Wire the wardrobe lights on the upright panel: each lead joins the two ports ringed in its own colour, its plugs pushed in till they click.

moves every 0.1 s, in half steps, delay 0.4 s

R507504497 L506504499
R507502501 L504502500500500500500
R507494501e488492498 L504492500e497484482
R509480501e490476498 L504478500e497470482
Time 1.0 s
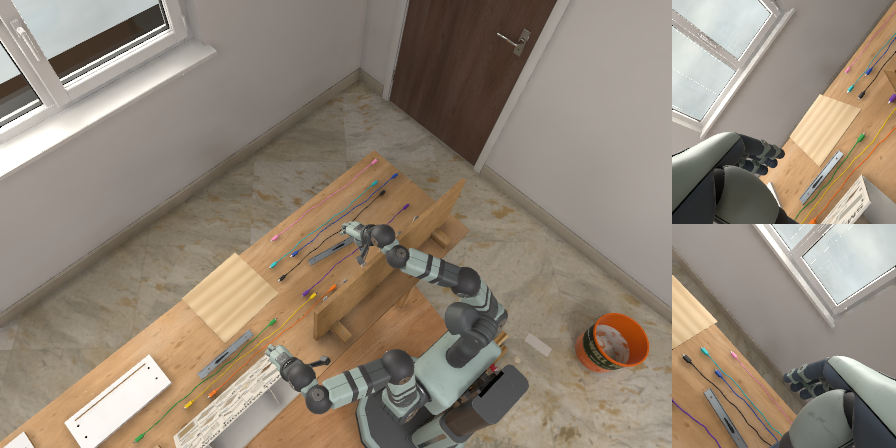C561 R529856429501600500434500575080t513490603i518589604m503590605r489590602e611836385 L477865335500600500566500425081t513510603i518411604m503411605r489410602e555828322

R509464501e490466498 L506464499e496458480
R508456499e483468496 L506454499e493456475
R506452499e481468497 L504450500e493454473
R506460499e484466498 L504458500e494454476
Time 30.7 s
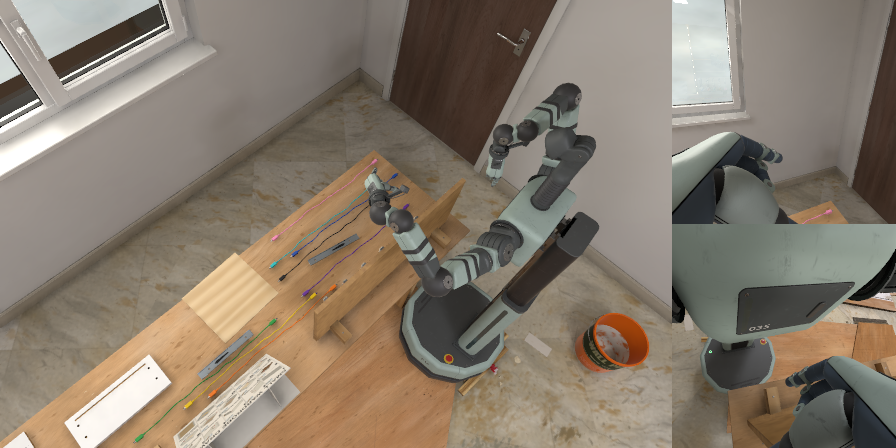C561 R659861506521588542485545412060t513489603i513588604m505536562r491533556e689800527 L550828471554557562571508430060t513511603i513413604m505464562r492466555e572846370

R458526509 L469506544491512525500
L468504527
R477508462 L478492483
R465506443521492489500 L467492464502506519500
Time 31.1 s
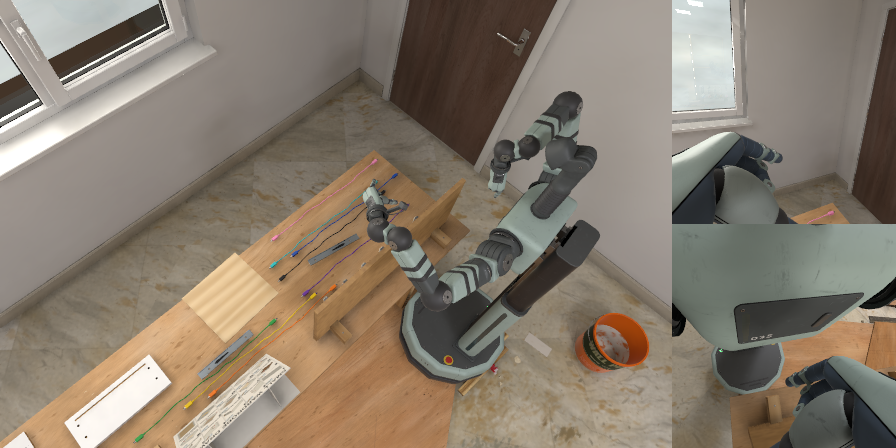C561 R661861495524582552491555417060t513489603i513588604m505536562r491533556e687797519 L551826460552559562568514428060t513511603i513413604m505464562r492466555e572844370

R452512460 L454500483
R463514475 L468492501
R477512473 L477492497499506518500 B504500499
R470514476514492487500
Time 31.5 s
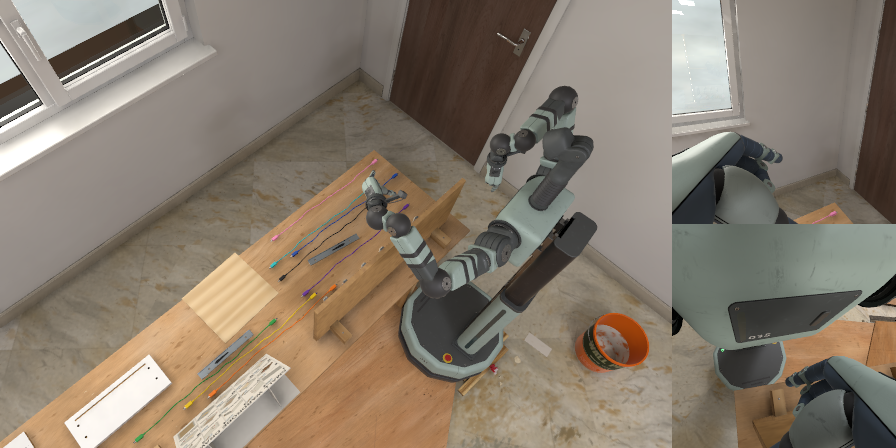C561 R658862497524583551491554416060t513489603i513588604m505536562r491533556e684797519 L549827464552559561568514428060t513511603i513413604m505464562r492466555e571844370

hold
R461508456 L463490479
R471508443 L474490465499508524500
R474514459 B500501503
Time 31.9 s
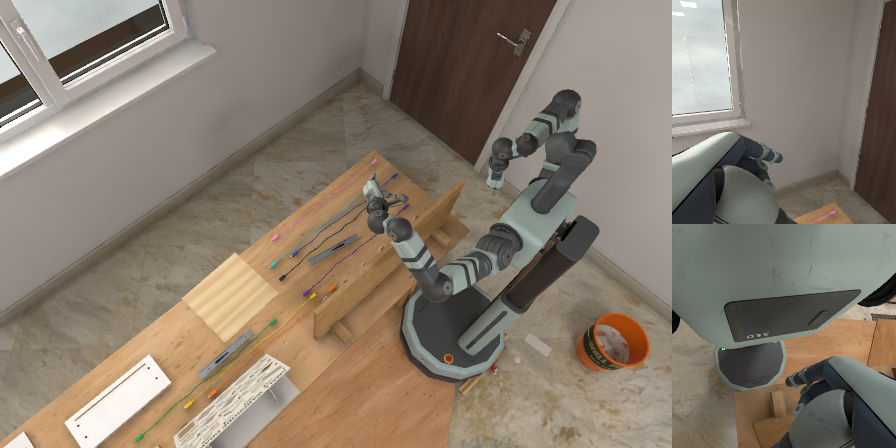C561 R660862500524583550490553416060t513489603i513588604m505536562r491533556e686797519 L550827467552559561569513429060t513511603i513413604m505464562r492466555e572845371

R458520472 L462500499495510524500
R455522480 L457504507
L470496506495510524500 B500496501
B500486500
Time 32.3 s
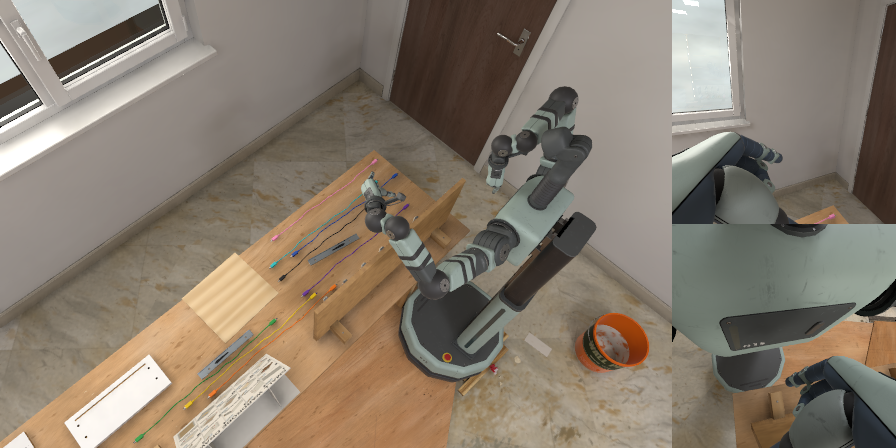C561 R660861497524583550490553416060t513489603i513588604m505536562r491533556e685797519 L550826464552558562569515429060t513511603i513413604m505464562r492466555e572846370

R479516472 L484494494 B501473503
R475518476520492487500 L480500498 B501460501
L483500501494510522500 B501451497
R480518483 L490498507 B501450497
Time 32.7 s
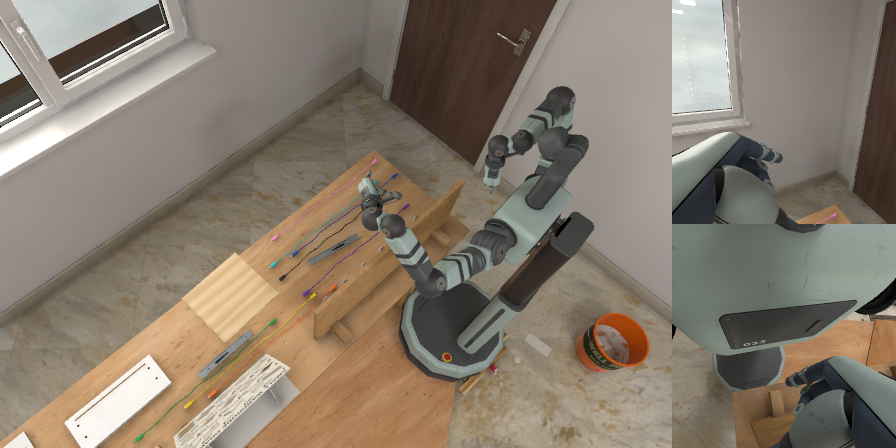C561 R660861499524583550490553416060t513489603i513588604m505536562r491533556e686797520 L549826467552559561568514428060t513511603i513413604m505464562r492466555e572845372

R482518479 B500458498
L482498488 B499471499
L468500477
R452512449 L457502471
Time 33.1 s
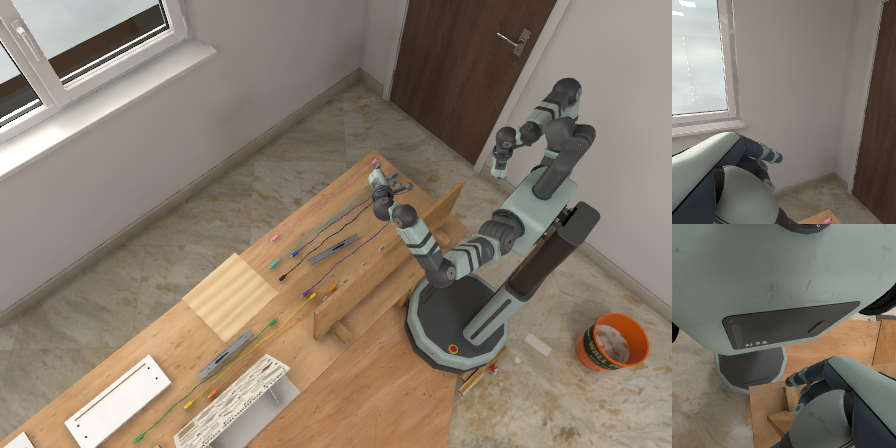C561 R671862513525583551491554416060t513489603i513588604m505536562r491533556e697797533 L561827481552560561568514428060t513511603i513413604m505464562r492466555e584845385

R447514449 L452498475
R451516458 L455494487497508528500
R464516472 L470488502
R476516480
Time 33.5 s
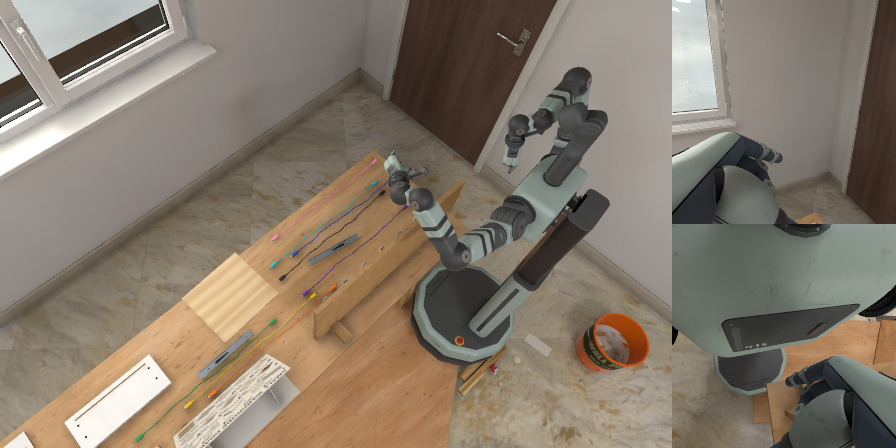C561 R678862519524583550491553416060t513489603i513588604m505536562r491533556e703797539 L568827487553559561568513428060t513511603i513413604m505464562r492466555e589846390

R479516476 L487494499
R475516472 L482500493496510521500
hold
hold
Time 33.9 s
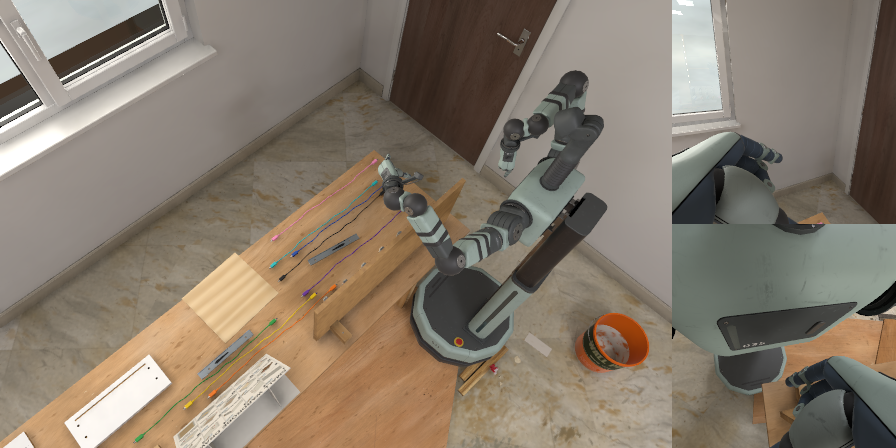C561 R675862518525583551491554416060t513489603i513588604m505536562r491533556e702797537 L565827486552560561568514428060t513511603i513413604m505464562r492466555e589845390

hold
R471516467 L473496492497508523500 B501498500
B503491500
B506480500
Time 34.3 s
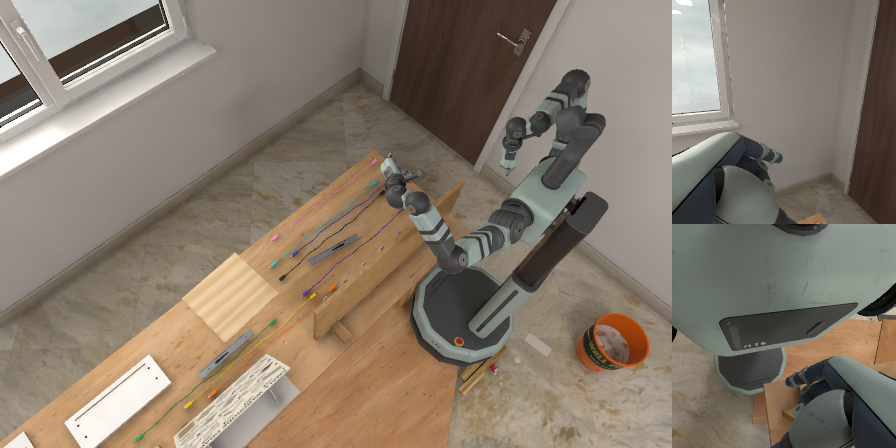C561 R676862518524583550491554416060t513489603i513588604m505536562r491533556e702797538 L566827486552559561568514428060t513511603i513413604m505464562r492466555e589845390

B509470500
R476518480 L485496504 B512461500
R477518482 B514454499
R476516480 L483498501 B516448499
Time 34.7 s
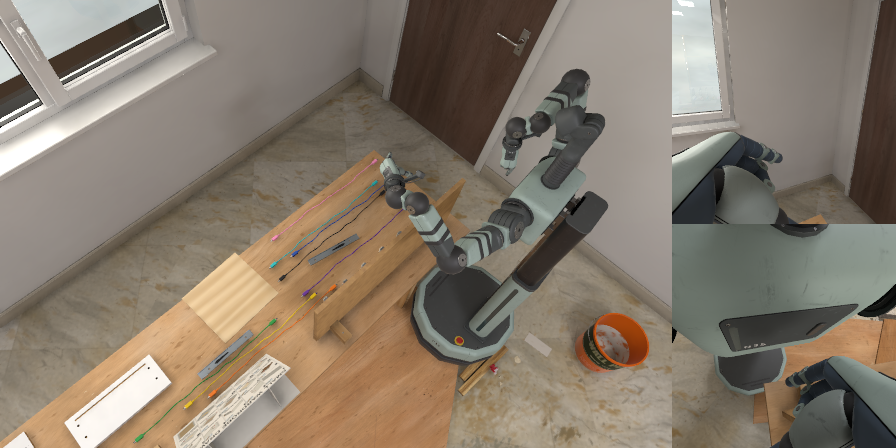C561 R677861520525582551491554416060t513489603i513588604m505536562r491533556e704797541 L566827488552559562569515429060t513511603i513413604m505464562r492466555e591846393

B518443499
R472516481 L477500503 B519442499
R472518495514494487500 L475502517494508516500 B518441500
R473516509 B517443501
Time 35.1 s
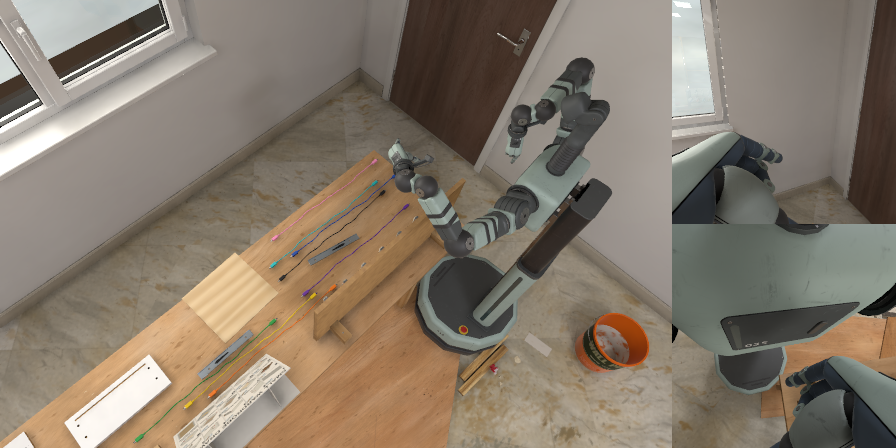C561 R687862537524582551491554417060t513489603i513588604m505536562r491533556e713797559 L576827505551559562568515429060t513511603i513413604m505464562r492466555e599845411

R486508517507494491500 L483494536496506511500 B516448501
R531496537500496496500 L528476549496504502500 B518456498
R581484561488504512500 L580464555497498493500 B514460499
R593482556483508520500 L602464539497494493500 B509465500
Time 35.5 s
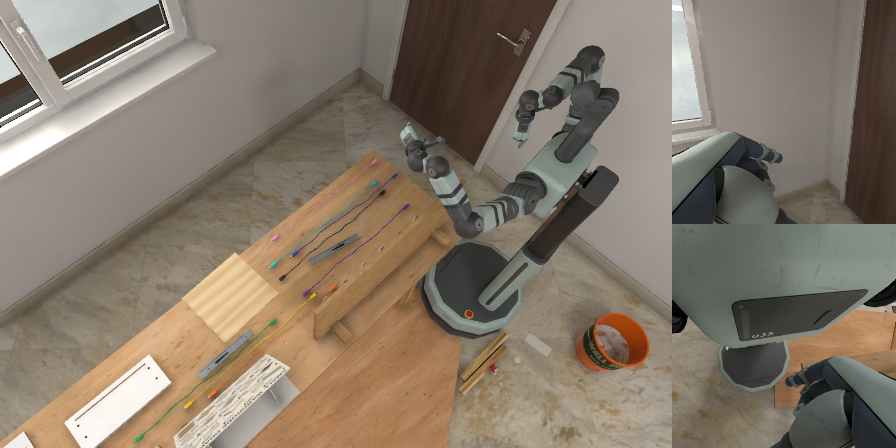C561 R693864555526579555494559419060t513489603i513588604m505536562r491533556e726797583 L583830523550561561567518428060t513511603i513413604m505464562r492466555e611842437

R563488519 L570484505 B505473500
L512502477503498497500 B502485500
B500495502
B501499507
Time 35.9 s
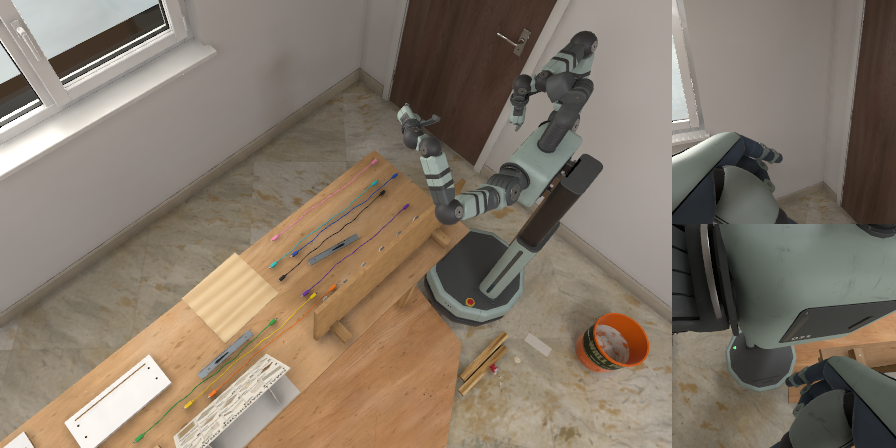C561 R704863580525582552492555417060t513489603i513588604m505536562r491533556e751800609 L593827549552561560567514427060t513511603i513413604m505464562r492466555e617839455

R488500497499500498500 L485506496 B503495514
B505488522
B506482528
B508478535
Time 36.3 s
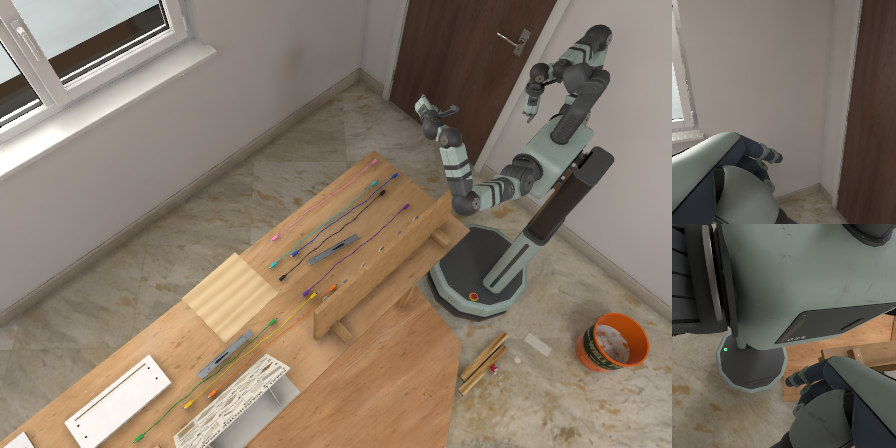C561 R705862580525582551492555417060t513489603i513588604m505536562r491533556e751800613 L594828547553558562569514428060t513511603i513413604m505464562r492466555e620841457

B510475542
B512472549
B514469555
R499500498 B516466560
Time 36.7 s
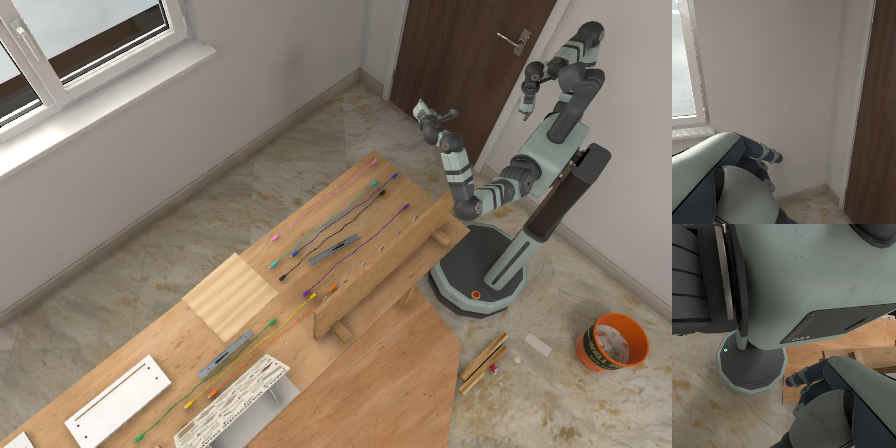C561 R707862587520583552497553416060t513489603i513588604m505536562r491533556e749801623 L599826547547560565573514434060t513511603i513413604m505464562r492466555e628840456

B517462565
B518459570
B519457575
B520456578
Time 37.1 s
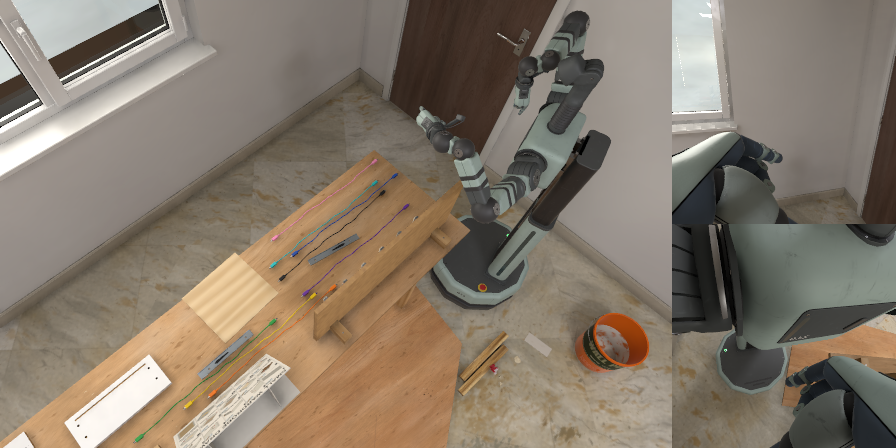C561 R698862594512582555511554417060t513489603i513588604m505536562r491533556e736801638 L598828537537559572583513446060t513511603i513413604m505464562r492466555e644841454

L497502497 B521454581
B522453583
B523451586
B523450587
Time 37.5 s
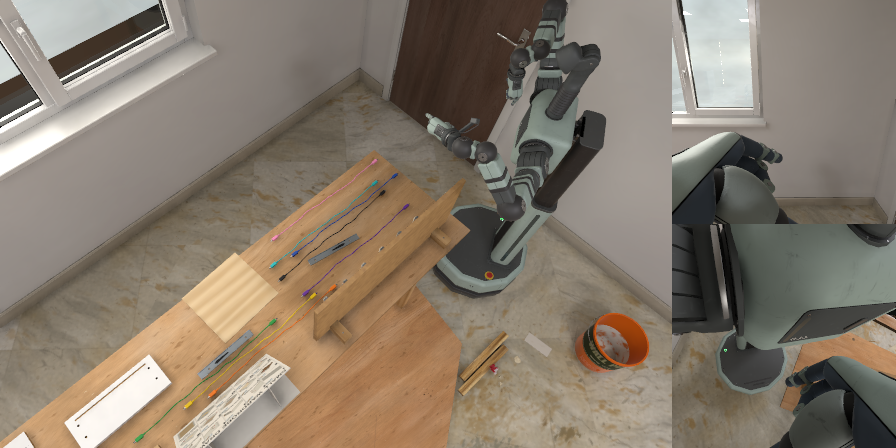C561 R691862607500583556529554421060t513489603i513588604m505536562r491533556e717801656 L605827530521559578593514465060t513511603i513413604m505464562r492466555e666840457

B523450587
B523451587
B523451586
B523452586
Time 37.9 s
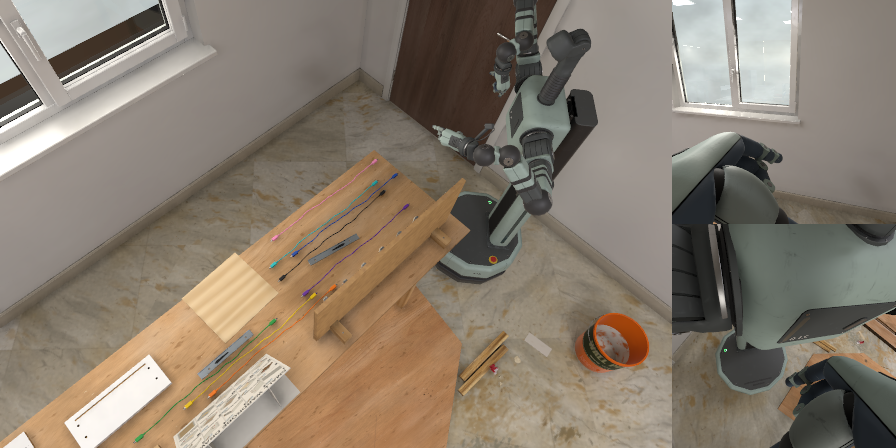C561 R677862616486583554547554430060t513489603i513588604m505536562r491533556e691801671 L613827520501559581598514489060t513511603i513413604m505464562r492466555e690841465

B522452584
B521454581
B520455578
B519458574
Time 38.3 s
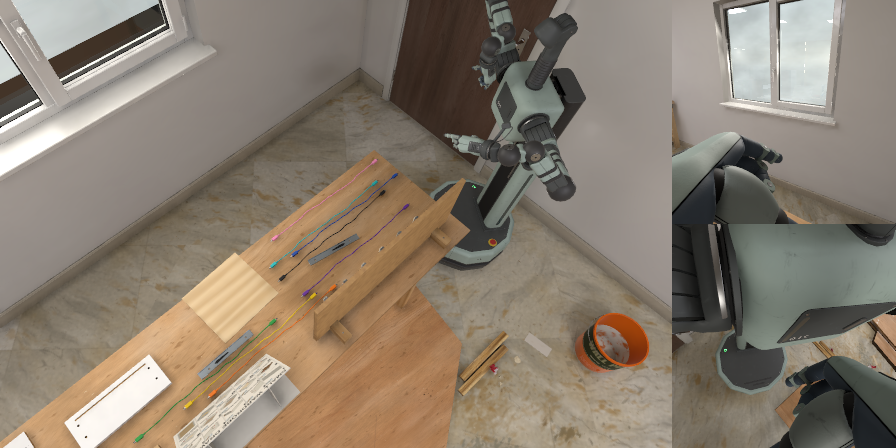C561 R661862623473583549563554444060t513489603i513588604m505536562r491533556e660801679 L623827514480559578598514514060t513511603i513413604m505464562r492466555e712841480

B518460570
B517463565
B515465560
B514468555
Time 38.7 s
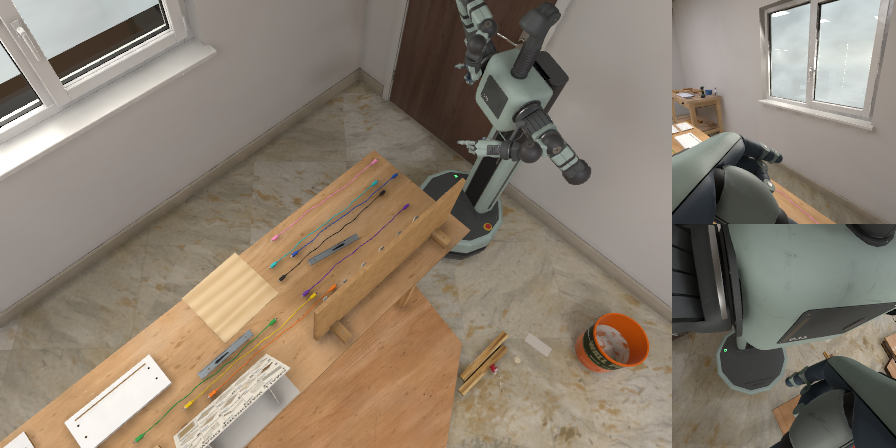C561 R645862625462583542574554460060t513489603i513588604m505536562r491533556e632801680 L634827511463559572592514536060t513511603i513413604m505464562r492466555e728841498

B512472549
B510476542
B508480535
B507484528
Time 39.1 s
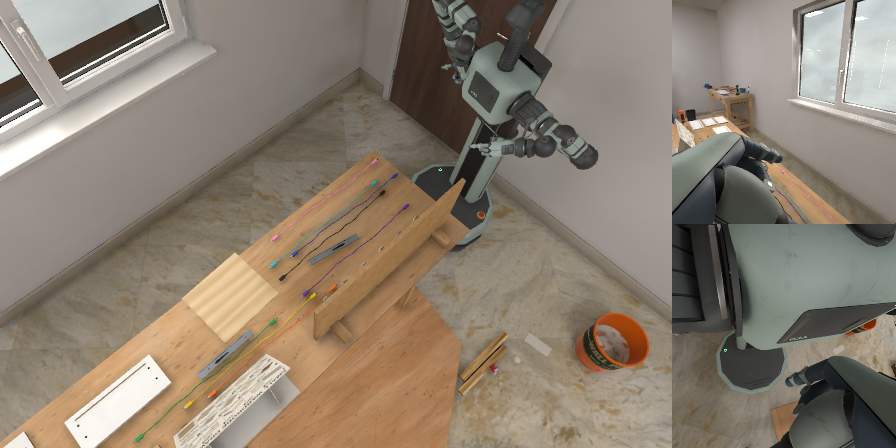C561 R633862624456583534580554474060t513489603i513588604m505536562r491533556e611801676 L642827510451559564584514552060t513511603i513413604m505464562r492466555e737841514

B505488521
B503492514
B501496507
B500497504
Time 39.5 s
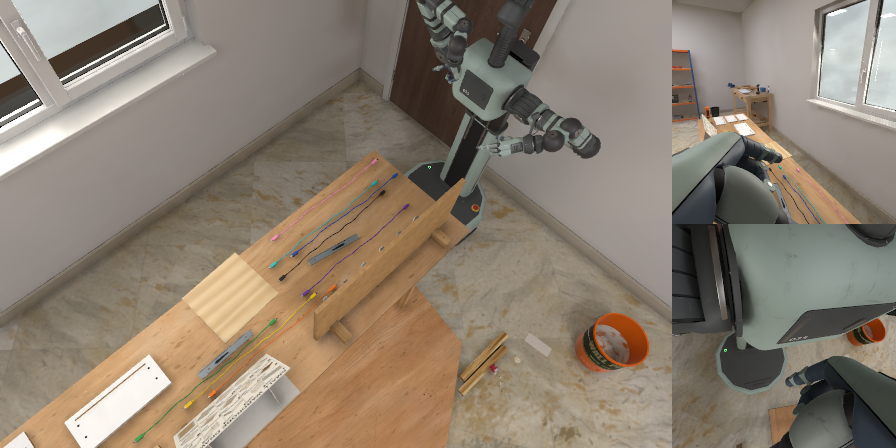C561 R626862623452583529583554483060t513489603i513588604m505536562r491533556e598801671 L647827510444559558578514561060t513511603i513413604m505464562r492466555e741841524

B499493507
B499487513
B499481521
B499475527
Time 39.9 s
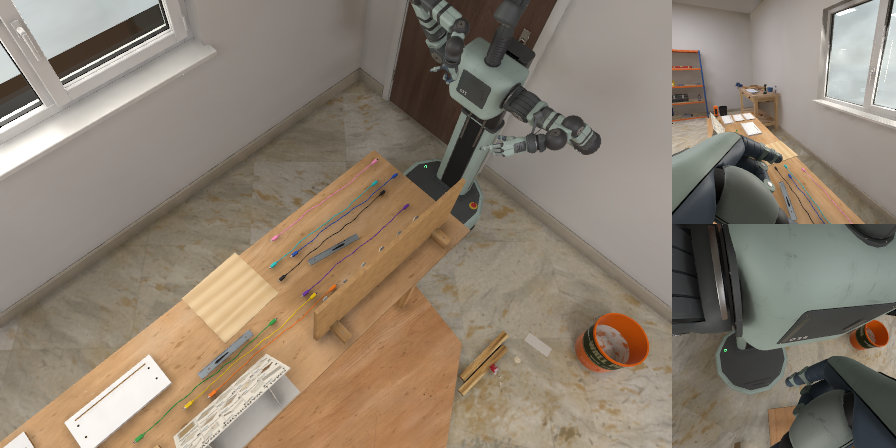C561 R624862622451583528583554485060t513489603i513588604m505536562r491533556e595801670 L649827510443559557576514563060t513511603i513413604m505464562r492466555e742841527

B499469533
B499464539
B499459545
B498454550
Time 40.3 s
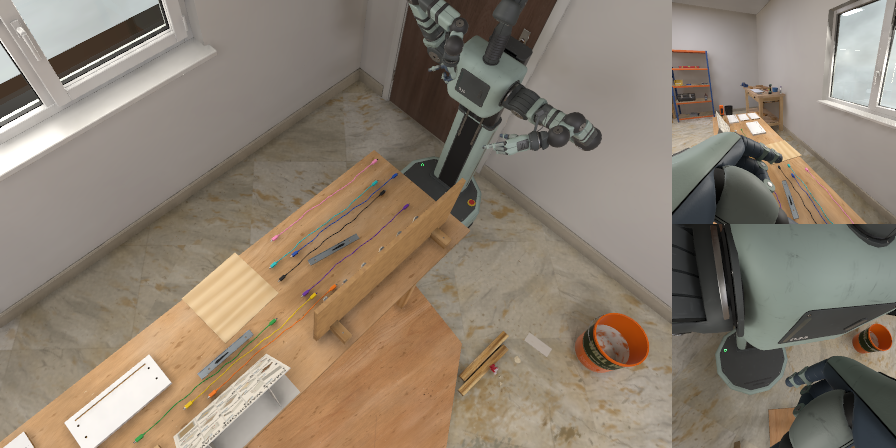C561 R621862624450583525584554490060t513489603i513588604m505536562r491533556e589801671 L652827513440559553573514567060t513511603i513413604m505464562r492466555e744840536

B498449555
B499444561
B500441565
B500437569
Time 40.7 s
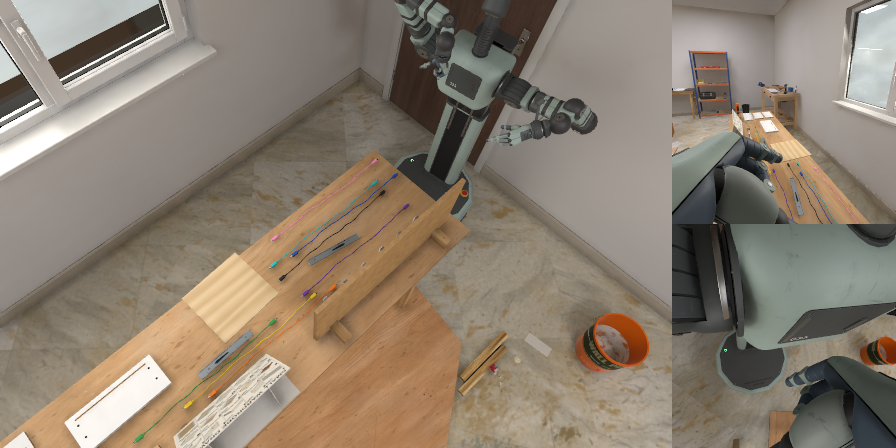C561 R612862629447583519584554501060t513489603i513588604m505536562r491533556e574801671 L656827523433559546564514576060t513511603i513413604m505464562r492466555e745840556

B499434572
B499431575
B500428578
B500426580
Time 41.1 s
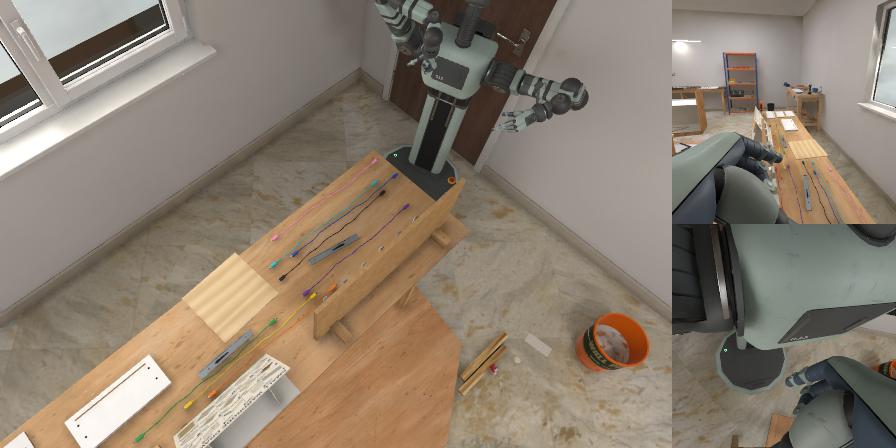C561 R597862634444583508583554516060t513489603i513588604m505536562r491533556e552801668 L661827538426559532548514586060t513511603i513413604m505464562r492466555e742840587

B500425582
B500424583
B501424584
B500423585
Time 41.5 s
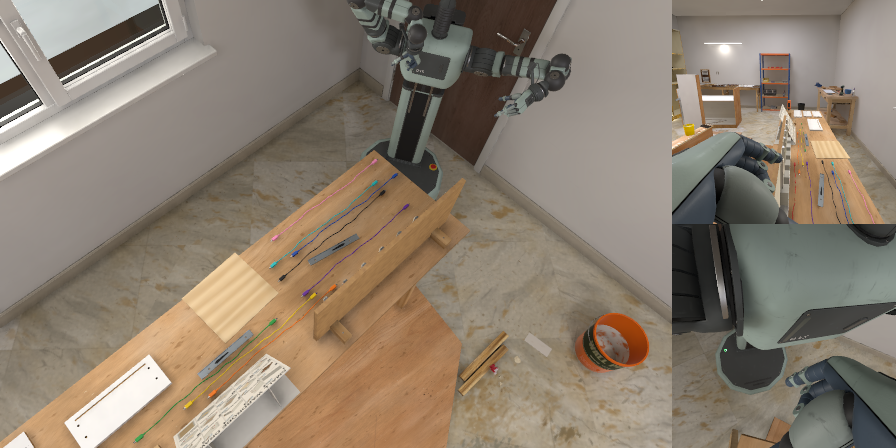C561 R580862635444583496577554534060t513489603i513588604m505536562r491533556e528801658 L663827556421559515528514595060t513511603i513413604m505464562r492466555e730840622

B500423584
B500424582
B500426581
B500428579
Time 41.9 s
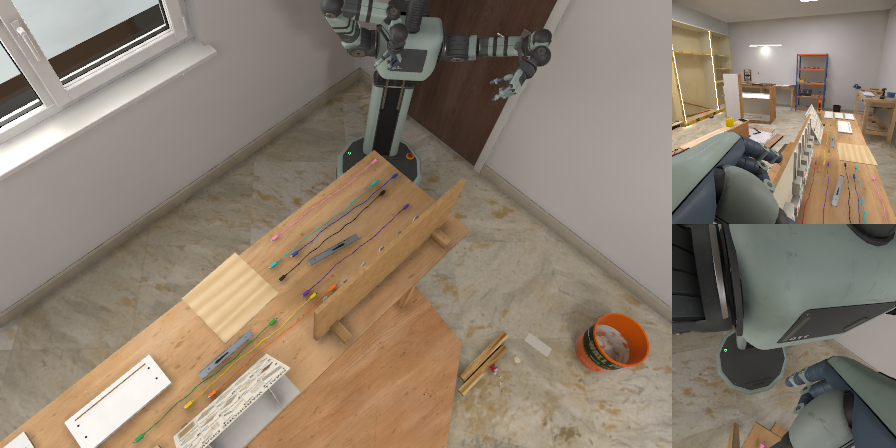C561 R560862632447583482566554552060t513489603i513588604m505536562r491533556e505801642 L660827576419559495504514599060t513511603i513413604m505464562r492466555e710840656

B500429577
B500432574
B499435571
B499439567
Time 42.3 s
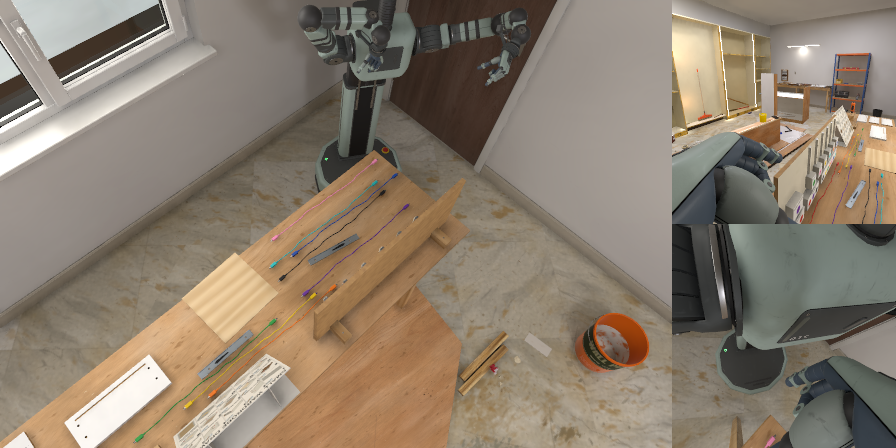C561 R542862625452583470552554566060t513489603i513588604m505536562r491533556e487801622 L653827594423559476480514597060t513511603i513413604m505464562r492466555e683841684

B499442563
B499447558
B499451554
B499456548
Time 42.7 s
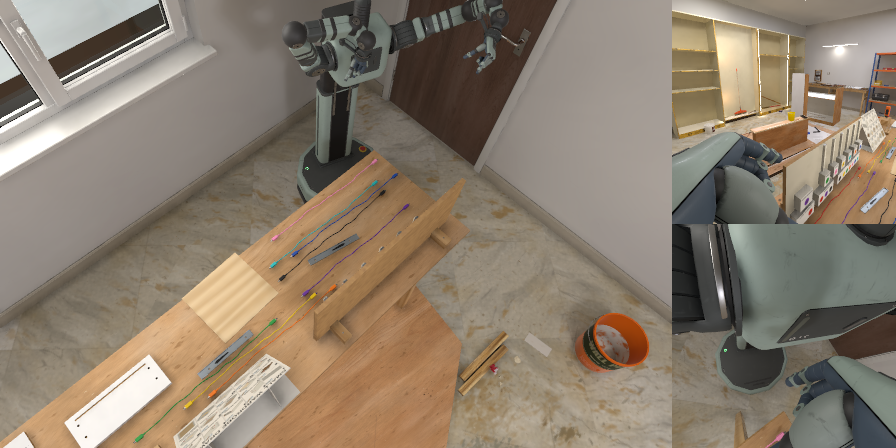C561 R529862615460583461537554576060t513489603i513588604m505536562r491533556e475801601 L644827608430559461461514591060t513511603i513413604m505464562r492466555e654841702

B499461542
B498467536
B498472531
B499477525
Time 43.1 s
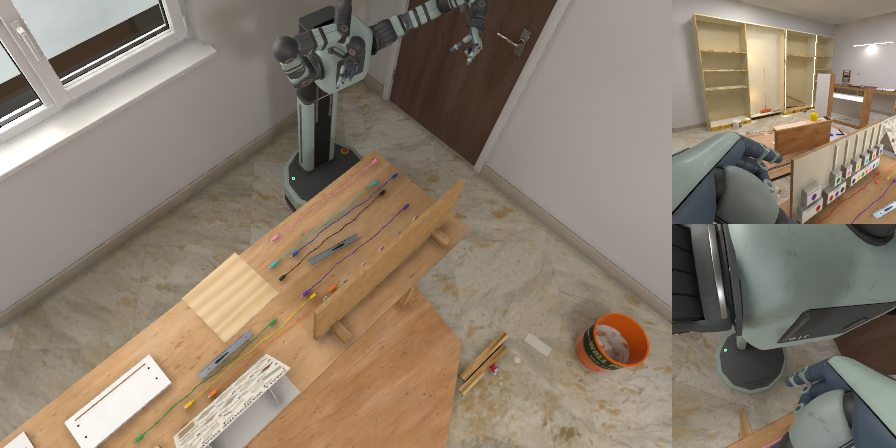C561 R520862606467583455525554581060t513489603i513588604m505536562r491533556e469801583 L634827617437559450447514583060t513511603i513413604m505464562r492466555e629841712

B500483518
B499490511
B499495506
B499492507
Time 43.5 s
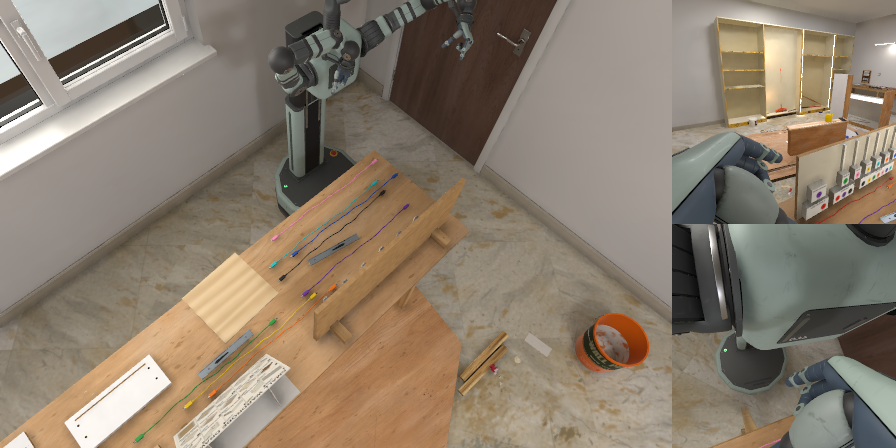C561 R515862600471583452517554583060t513489603i513588604m505536562r491533556e467801572 L628827622442559444439514578060t513511603i513413604m505464562r492466555e614841716

B500481517
B499466531
B499452542
B499443549
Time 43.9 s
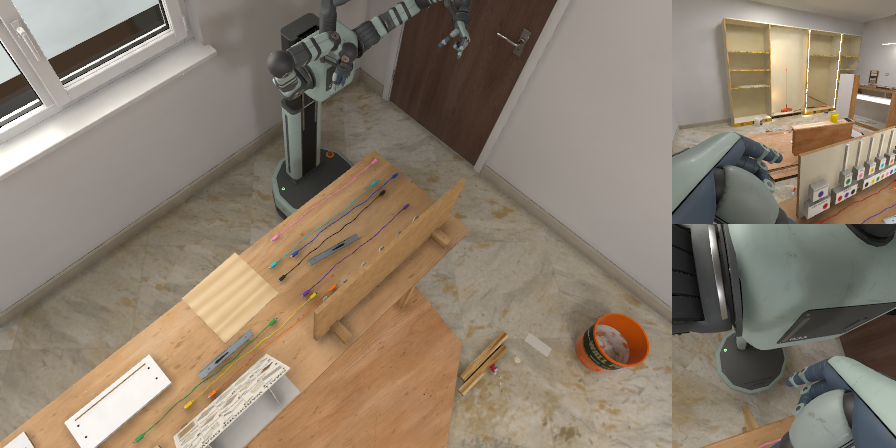C561 R515862599472583451515554583060t513489603i513588604m505536562r491533556e466801569 L627827623443559443437514576060t513511603i513413604m505464562r492466555e610841716

B500438554
B500439554
B499443551
B499452543
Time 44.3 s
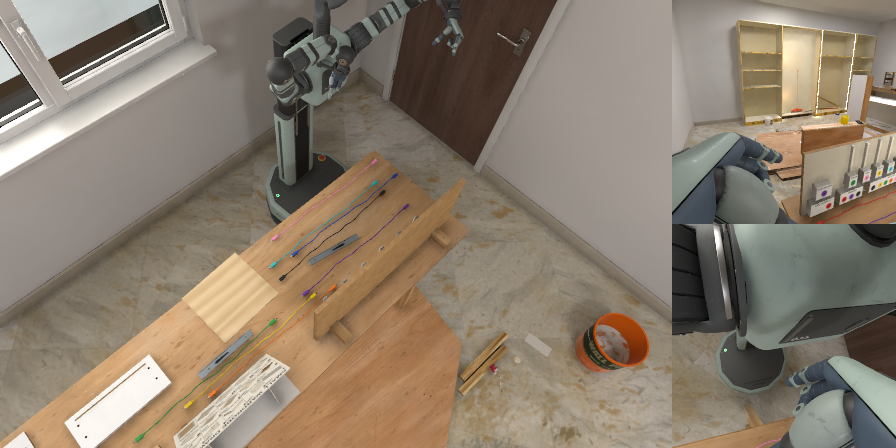C561 R508862588478583448506554584060t513489603i513588604m505536562r491533556e462801553 L617827625450559437429514569060t513511603i513413604m505464562r492466555e590840716

B500464533
B500479520
hold
hold
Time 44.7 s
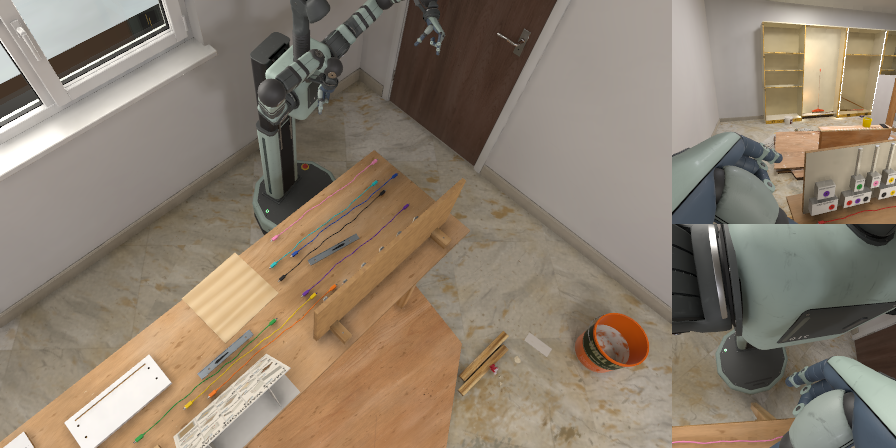C561 R500862573485583446493554584060t513489603i513588604m505536562r491533556e462801533 L603827625460559430420514558060t513511603i513413604m505464562r492466555e563841712

hold
hold
hold
hold
